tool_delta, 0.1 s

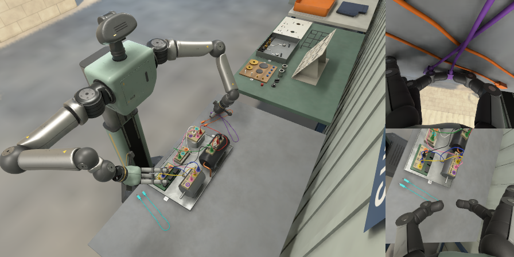R -222 923 526, 49 82 31, 87 -47 -14, 22, tips 0 -20 129, 23 103 129, 0 19 131, -23 102 129. L 97 1250 1235, -39 86 34, -54 9 -84, 8, tips 0 15 128, 23 -100 132, 0 -11 129, -23 -95 136. Base. Camera 1247, -3 75 66, 100 4 0

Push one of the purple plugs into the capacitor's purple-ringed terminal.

R500500500500500500501t500500500i500500500m500500500r500500500 L500501500499500501492t500496499i500506505m500507497r500504502
